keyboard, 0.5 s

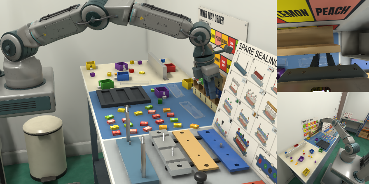R 243 475 1208, 21 98 5, 26 0 -97, 22. Base. Camera 558, -1 36 93, 100 3 0

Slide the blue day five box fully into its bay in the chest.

> a74 f1 w102 q1 j1 x1 B 0 0 -0.1
